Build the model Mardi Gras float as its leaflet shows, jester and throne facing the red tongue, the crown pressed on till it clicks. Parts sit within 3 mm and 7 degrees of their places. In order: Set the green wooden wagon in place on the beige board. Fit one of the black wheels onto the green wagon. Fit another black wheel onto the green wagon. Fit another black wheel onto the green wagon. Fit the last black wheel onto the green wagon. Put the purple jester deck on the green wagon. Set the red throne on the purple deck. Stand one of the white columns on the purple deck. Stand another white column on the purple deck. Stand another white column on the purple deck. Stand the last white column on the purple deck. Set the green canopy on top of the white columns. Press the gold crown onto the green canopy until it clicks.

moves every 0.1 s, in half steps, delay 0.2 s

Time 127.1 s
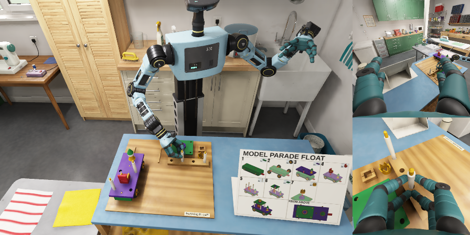C541 R495721429562564455442500419009t519488631i519513631m481505630r481494630e430683524 L630612480443517420419507559111t519566631i519434631m481434631r481566631e634668555

R489392499
R474370494501504498500
R458360490501508498500
R435364483500512500500
R413376476500516500500
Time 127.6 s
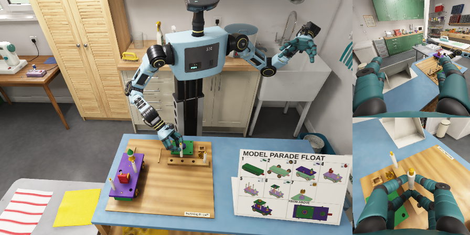C541 R492701428562564455441500419009t519488631i519513631m481505630r481494630e425679521 L630612481443516420419507559111t519566631i519434631m481434631r481566631e634668555

R391394471500518500500
R378412467500520500500
R365432465500520500500
R356448460500520500500
R350466459500520500500
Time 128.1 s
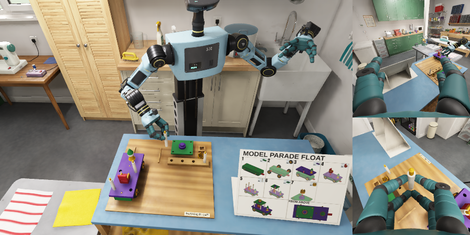C541 R471677422556565448432500427009t519488631i519513631m481505630r481494630e419675516 L630612481443516420419507559111t519566631i519434631m481434631r481566631e634668555

R348484459500520500500
R349508461500520500500
R355534462499520502500e491490495
R371568468499520502500e499500502
R390598473499518502500e508508506
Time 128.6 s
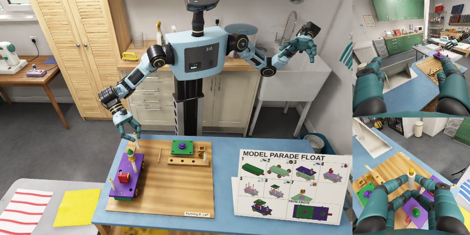C541 R440673413549565441422501437009t519488631i519513631m481505630r481494630e417672513 L630612480443517420419507559111t519566631i519434631m481434631r481566631e634668555

R421618482499514502500
R451624491
R477610497499506502500
R490588502
R496554503
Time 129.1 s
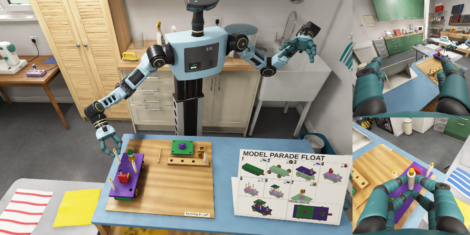C541 R421694407543564436417501445009t519488631i519513631m481505630r481494630e420675514 L629612480443517420419507559111t519566631i519434631m481434631r481566631e634668555

hold
hold
hold
hold
R501500503499500502500
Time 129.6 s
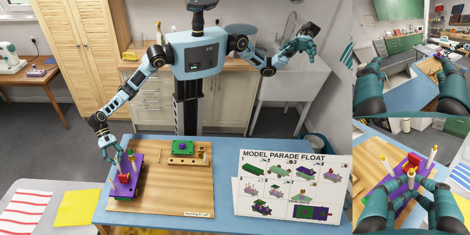C541 R420704407542564436416500446009t519488631i519513631m481505630r481494630e422677515 L630612481443517420419507559111t519566631i519434631m481434631r481566631e634668555

R500500504498500504500
R502504505
R500506504
R501510503499500502500
R499512502
R499514502
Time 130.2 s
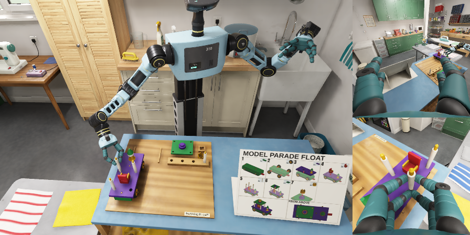C541 R420705408541565435416499446009t519488631i519513631m481505630r481494630e422677515 L630612481443517420419507559111t519566631i519434631m481434631r481566631e634668555

R499512502
R501512503
R501512503
R501510503
R499506502
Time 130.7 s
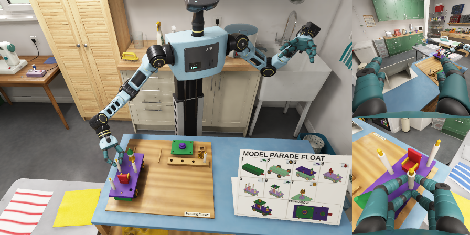C541 R420708407540565435416498446009t519488631i519513631m481505630r481494630e423678515 L630612480443517420419507559111t519566631i519434631m481434631r481566631e634668555

hold
hold
hold
Rt500504499i500492497m500494498r500506498
Rt500501500i500499500m500499500r500501500
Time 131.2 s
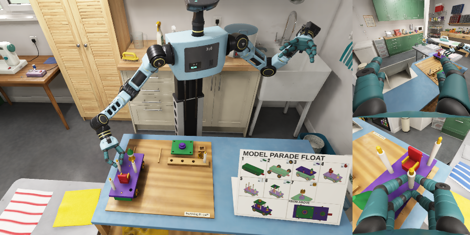C541 R421708408540565435416498446009t519488631i519513631m481505630r481494630e423678515 L630612481443517420419507559111t519566631i519434631m481434631r481566631e634668555

Rt500498500i500502500m500502500r500498500
Rt500496500i500504500m500504500r500496500
Rt500491500i500509500m500513500r500488500
Rt500489500i500511500m500514501r500486501
Rt500493500i500507500m500512501
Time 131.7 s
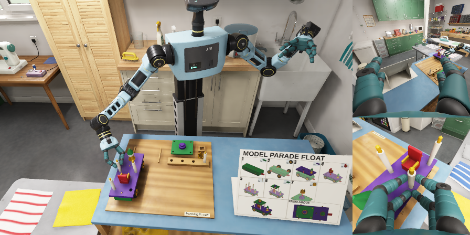C541 R420709407540565435416498446015t519485631i519516631m481508630r481491630e423678515 L630612480443517420419507559111t519566631i519434631m481434631r481566631e634668555

Rm500507500r500493500
Rm500504500r500496500
Ri500499500
hold
hold
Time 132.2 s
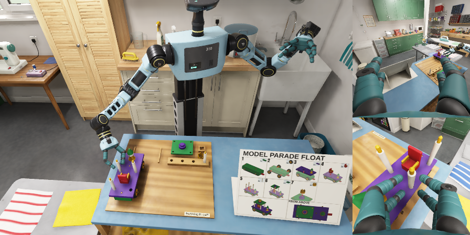C541 R420709407540565435416498446031t519476631i519524631m481522631r481478631e423678515 L630612480443517420419507559111t519566631i519434631m481434631r481566631e634668555

hold
hold
R497490505
R494472512
R493446523
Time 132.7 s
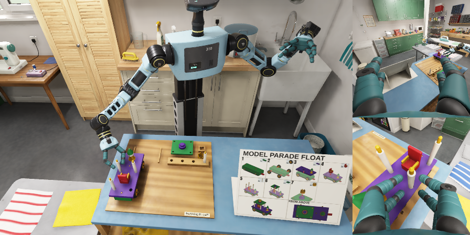C541 R420709408540565435416498446030t519476631i519523631m481523631r481477631e423678515 L630612480443517420419507559111t519566631i519434631m481434631r481566631e634668555

R495418536
R511402544502498501500
R540398550505498503500
R572410548509496505500
R604432542512496506500
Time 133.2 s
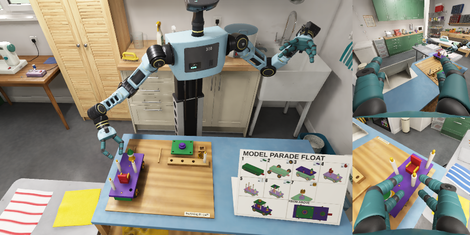C541 R421692415539566436416498446030t519476631i519523631m481523631r481477631e420675521 L629612481443517420419507559111t519566631i519434631m481434631r481566631e634668555

R628456536515494505500e488488510
R642476530515494505500e487488495
R649492524514494507500
R649504520514494507500
R649510515514494507500
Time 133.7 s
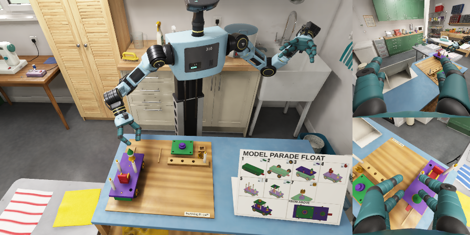C541 R448683422537574444418498443030t519476631i519523631m481523631r481477631e418673523 L630612481443517420419507559111t519566631i519434631m481434631r481566631e634668555

R648516513514494507500
R647520512514494507500
R642526512514494507500
R639528510514494507500
R634532510514496507500
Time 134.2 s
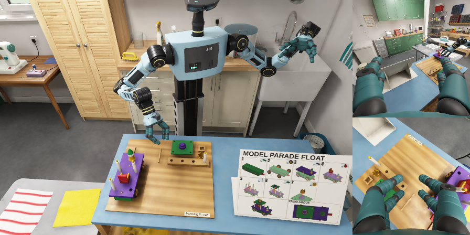C541 R480687425533582454420499440030t519476631i519523631m481523631r481477631e416669506 L630612480443517420419507559111t519566631i519434631m481434631r481566631e634668555

R635534508512496506500
R638538507512494506500
R638540507511494505500
R628544509
R604546508504498502500
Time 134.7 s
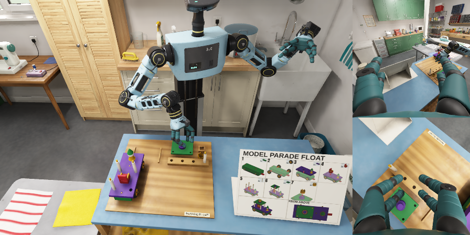C541 R509695427529589464422500438030t519476631i519523631m481523631r481477631e433676485 L630612480443517420419507559111t519566631i519434631m481434631r481566631e634668555

R570548509
R538540506
R513526505
hold
hold
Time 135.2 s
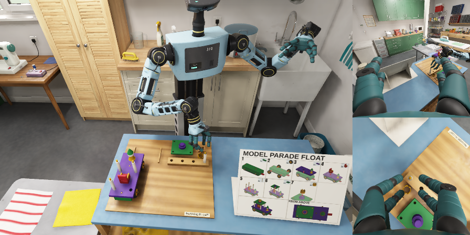C541 R524704428528590465422500437030t519476631i519523631m481523631r481477631e445681482 L630613481443517420419507559111t519566631i519434631m481434631r481566631e634668555

hold
R499500502
R499506502
R498520504
R498536504499498497500t500505500i500494500m500495500r500505500
R498550504
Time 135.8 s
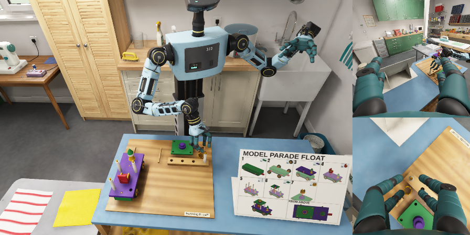C541 R524706428528589465422500437030t519476631i519523631m481523631r481477631e445681483 L630613481443517420419507559111t519566631i519434631m481434631r481566631e634668555

R498552504i500494500m500495500r500505500
R498546504t500505500i500494500m500495500r500505500
R498532504t500505500i500494500m500495500r500505500
Ri500494500m500495500r500505500
R499506502t500505500i500494500m500495500r500505500
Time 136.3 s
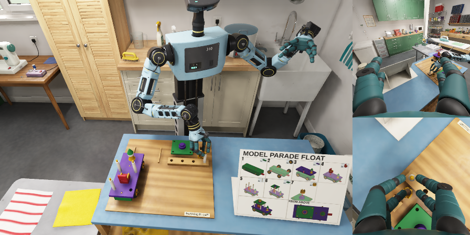C541 R524716429529589465423501437015t519484631i519515631m481516631r481484631e444683486 L630612481443517420419507559111t519566631i519434631m481434631r481566631e634668555

Rt500503500i500499500m500495500r500505500
Rt499500500m500495500r500505500
R497500501m500495500r500505500
Rm500495500r500505500
Rm500495500r500505500
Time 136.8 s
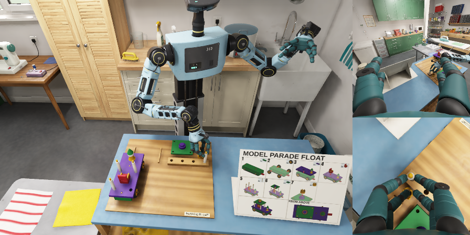C541 R524717429530589465423501437012t518485631i519513632m481509631r481491631e444683487 L630612481443517420419507559111t519566631i519434631m481434631r481566631e634668555

Rt500504499i500494498m500497499r500503499
Rt500506498i500490497m500494497r500506497
Rt500505498i500492497m500496497r500504497
Rt500505498i500492497m500495497r500505497
R497490501
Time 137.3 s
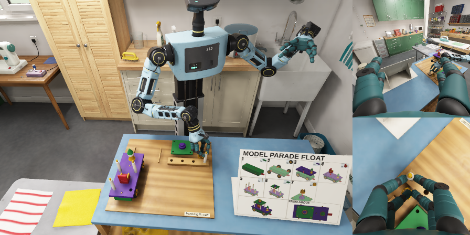C541 R524717428530589465423501437009t518486631i519511631m481506631r481494631e443683487 L630612481443517420419507559111t519566631i519434631m481434631r481566631e634668555

R497468501i500492497m500495498r500505498
R494440499t500505499m500494498r500506498
R487410495500502500500i500491497e499482470
R469396486500508500500t500506498i500490496m500493497r500507497e493476465
R440396472500522500500t500507497i500489495m500492496r500508496
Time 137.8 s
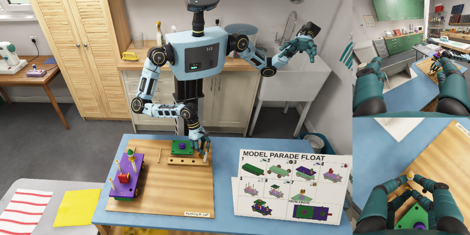C541 R524708428530589465423501437009t518486631i519511631m481506631r481494631e444681484 L630612481443516420419507559111t519566631i519434631m481434631r481566631e634668555

R415410459500536500500t500508497i500488495m500491496r500509496
R398432450500550500500t500509497i500487494m500490495r500510495
R389452445500558500500i500485494m500489495r500511495
R384468441500562500500
R382480440499564502500e477484497
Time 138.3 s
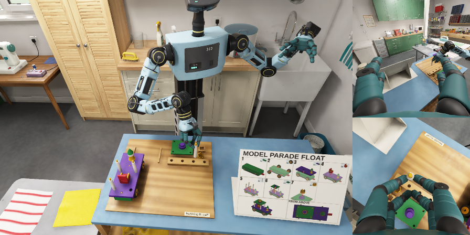C541 R507691419520589459409501459008t518487631i519511631m481506630r481494630e439677480 L630612481443516420419507559111t519566631i519434631m481434631r481566631e634668555

R382488437499564502500
R382494437499564502500
R381498435499564502500
R382504436499564502500
R382506436499564502500e497484483
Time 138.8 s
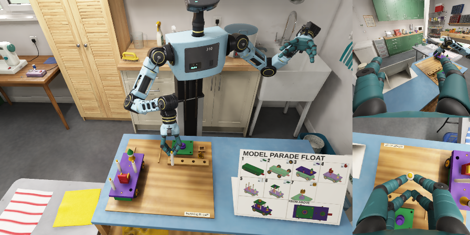C541 R482688405499589454400501504008t518487631i519511632m481506630r481494630e435674480 L630612481443517420419507559111t519566631i519434631m481434631r481566631e634668555

R382510436499564502500e499482479
R382514433499562502500
R383520434499552502500
R388528438499538502500
R404534451497524501500
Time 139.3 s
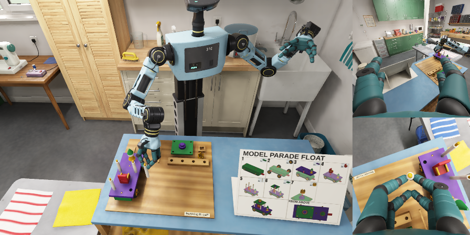C541 R456691390479590460412501548008t518487631i519511632m481506630r481494630e436670475 L630612481443517420419507559111t519566631i519434631m481434631r481566631e634668555

R432540470
R461536484
R482524495
hold
hold
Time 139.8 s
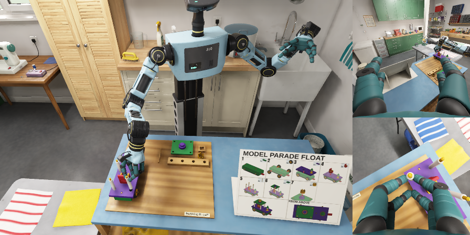C541 R443698383475589462418501557008t518487631i519511632m481506630r481494630e436669474 L630612481443517420419507559111t519566631i519434631m481434631r481566631e634668555

hold
hold
R499500502499500502500
R500502504496500503500
R499504506495500502500
R498506508493500501500
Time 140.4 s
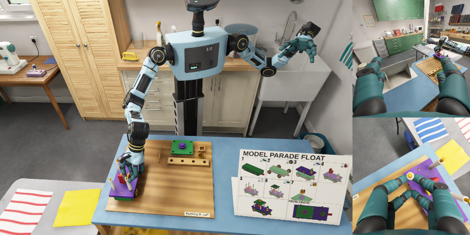C541 R443699383474589461418501557008t518487631i519511632m481506630r481494630e435670475 L630612480443517420419507559111t519566631i519434631m481434631r481566631e634668555

R498508508493500501500
R499510506
R500510504
R499512502
R499512502e498498499
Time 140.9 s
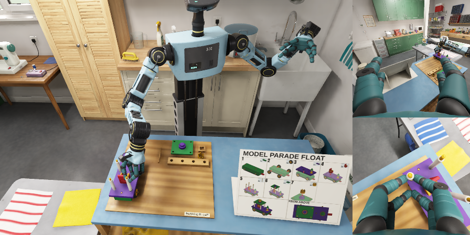C541 R443700384474587458418502557008t518487631i519511632m481506630r481494630e434671478 L630612481443517420419507559111t519566631i519434631m481434631r481566631e634668555

R499512502
R499512502
R499512502
R499510502
hold
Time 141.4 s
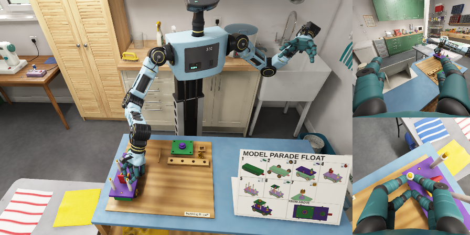C541 R443703384474587458418502557008t518487631i519511632m481506630r481494630e434671478 L630612481443517420419507559111t519566631i519434631m481434631r481566631e634668555

hold
hold
hold
hold
Rt500507497i500488495m500491496r500509496
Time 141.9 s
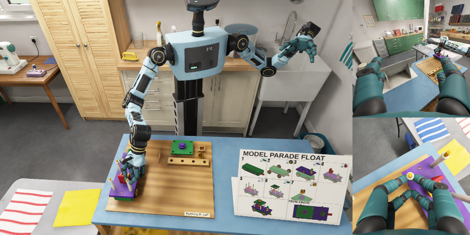C541 R443704384474587458418502557008t518487631i519511632m481506630r481494630e434672478 L630612481443517420419507559111t519566631i519434631m481434631r481566631e634668555

Rt500503499i500495498m500497498r500503498
Rt500499500i500501500m500501500r500499500
Rt500497500i500503500m500503500r500497500
Rt500495500i500505500m500505500r500495500
Rt500488500i500513499m500515500r500485500
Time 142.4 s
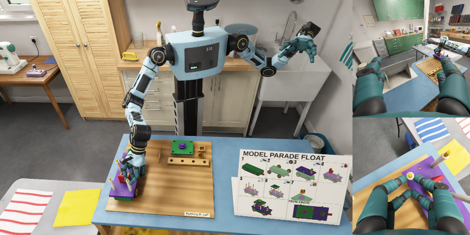C541 R443704384474587458418502557011t518485631i519513632m481507631r481492631e434672478 L630612481443517420419507559111t519566631i519434631m481434631r481566631e634668555

Rt500491500i500511499
Rt500496500i500507500
Ri500502500
Rm500503500
hold
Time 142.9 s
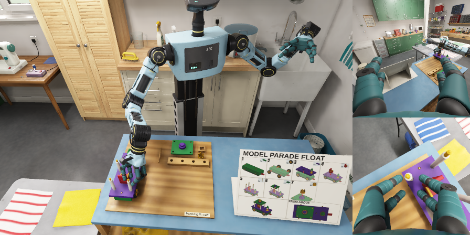C541 R443704384474587458418502557031t518476631i519523631m481522631r481478631e434672478 L630612481443517420419507559111t519566631i519434631m481434631r481566631e634668555

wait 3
R499496502
R501480507
R507458513t500495500i500505500m500505501r500495501
R515428523500496500500t500489500i500511500m500511501r500488501
R525406535499490502500m500511500r500488500
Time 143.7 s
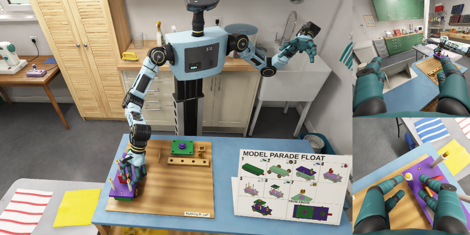C541 R443701384474587458418503556031t518476631i519524631m481524631r481477631e434671478 L630612480443517420419507559111t519566631i519434631m481434631r481566631e634668555

R536402548496472503500e470484511
R547412558494452504500
R556436567491438504500
R560458571491430504500
R564480573489428503500
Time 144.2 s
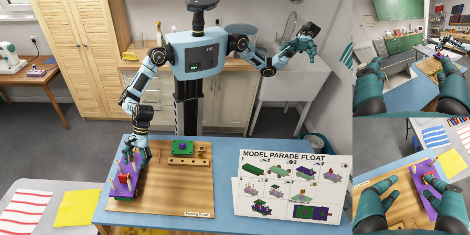C541 R451683394483584449407503535051t518466631i519534631m481534631r481465631e427669483 L630612481443517420419507559111t519566631i519434631m481434631r481566631e634668555

R566494574490426502500
R565508576489426499500
R565518576489426499500
R563526575488426496500
R561532574488426496500
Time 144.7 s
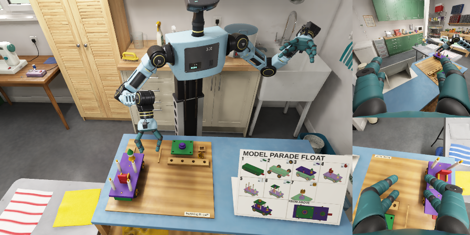C541 R466681410512579440402502482052t518466631i519534631m481535631r481465631e420671499 L630612481443517420419507559111t519566631i519434631m481434631r481566631e634668555

R560536571489426495500
R558540570490426493500
R557542569491426491500
R555546568491426491500
R553548567492426489500
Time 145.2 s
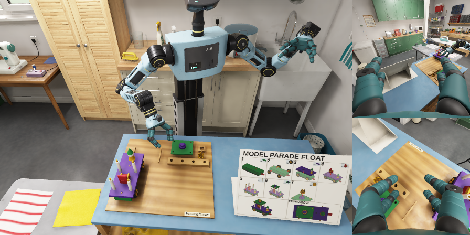C541 R478688424542574448422501438052t518466631i519534631m481535631r481465631e418673513 L630612481443517420419507559111t519566631i519434631m481434631r481566631e634668555

R551550567493426487500
R551554567496426487500
R554558566496428487500
R554566566497440489500
R554572566497454492500
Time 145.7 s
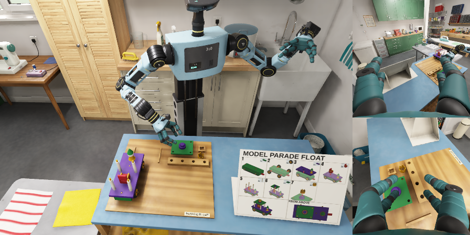C541 R492700440571567478470501404052t518466631i519534631m481535631r481465631e417672519 L630612481443517420419507559111t519566631i519434631m481434631r481566631e634668555

R543570553498472495500
R527560536
R511540519
hold
hold
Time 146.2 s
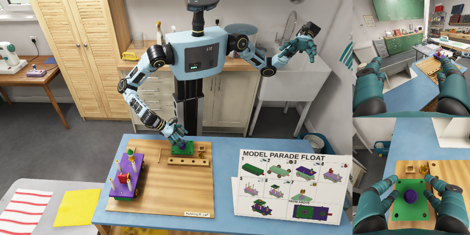C541 R500714450577564493491500400052t518466631i519534631m481535631r481465631e420674520 L630612481443517420419507559111t519566631i519434631m481434631r481566631e634668555

hold
hold
R497518501
R497538501t500506500i500494500m500494500r500506500
R497550501t500512500i500488500m500488500r500512500
R497546501m500488500r500512500
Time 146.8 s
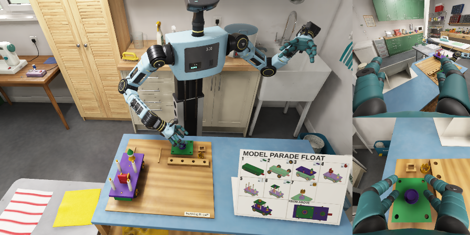C541 R500716450577564493491500400052t518466631i519534631m481535631r481465631e420675520 L630612481443517420419507559111t519566631i519434631m481434631r481566631e634668555

R497530501t500503500i500495499m500495500r500505500
Rt500512496i500481494m500482495r500518495
Rt500519493i500471488m500470488r500531488
Rt500520492i500471487m500468486r500532486
Rt500509496i500486493m500473489r500528489
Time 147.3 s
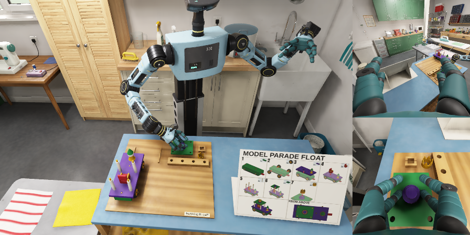C541 R500723450577564493491500400021t518481630i519518629m481525631r481474631e422677520 L630612481443517420419507559111t519566631i519434631m481434631r481566631e634668555

Rt500487505i500518507m500496500r500504500
Rr500505500
Rm500495500r500506500
Ri500509503m500493500r500508500
R499498502m500492499
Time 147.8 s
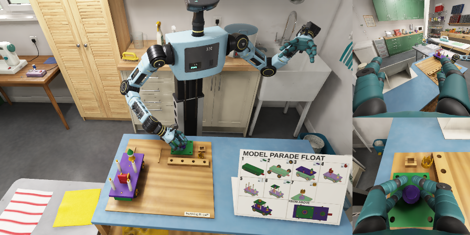C541 R500723450577564493491500400019t518481630i519516629m481526632r481474631e422677520 L630612481443517420419507559111t519566631i519434631m481434631r481566631e634668555

R497482501m500491499r500509499
R495460497r500510498
R480434486500504500500m500490498r500511498
R465416471500512500500m500489497r500512497
R447412455500528500500m500488497
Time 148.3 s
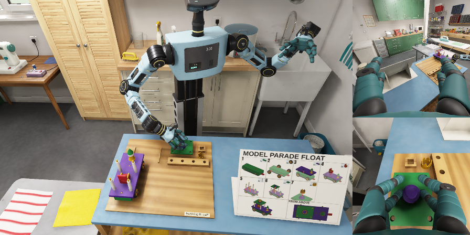C541 R500721450577564493491500400027t518478631i519521631m481526632r481474633e421676520 L630613480443517420419507559111t519566631i519434631m481434631r481566631e634668555

R434416444500542500500m500487496r500513496
R428426439500554500500m500487496
R424434437500562500500m500486496r500514495
R423440436500564500500m500485496r500515495
R422444433498566499500
